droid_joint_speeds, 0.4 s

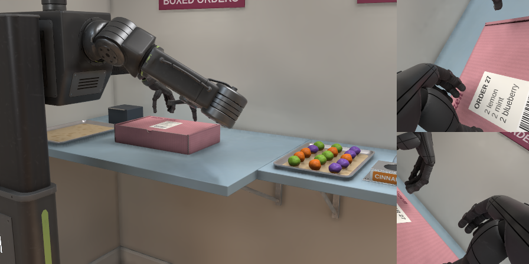R joints 37 52 -58 116 0 -34 60, 557 -120 983, 53 26 -81, 72 35 59, 52, tips 14 3 104, 18 67 105, 3 68 105, -11 68 102, -24 70 92. L joints 67 29 -73 92 55 -66 30, 574 47 968, -8 3 -100, -85 51 8, 55, tips 12 -8 104, 18 -76 105, 4 -75 105, -10 -71 103, -24 -74 92. Torso joints 779. Base. Camera -760 -1003 1262, 81 54 -22, 55 -83 0

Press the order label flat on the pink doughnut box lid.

[-0.83, 0.72, 0.68, 0.33, -0.46, 0.49, 0.61, 0.45, -0.001, 0.004, 0.000, 0.000, 0.000, 0.000, 0.000, 0.000, 0.000, 0.000, 0.000, 0.000, 0.000, 0.000, 0.000, -0.11, 0.56, 0.13, 0.59, -0.03, 0.03, 0.12, 0.31, 0.000, 0.000, 0.000, 0.000, 0.002, 0.001, 0.000, 0.000, 0.000, 0.000, 0.000, 0.000, 0.002, -0.002, 0.000, 0.000, 0.000, 0.000, 0.000]
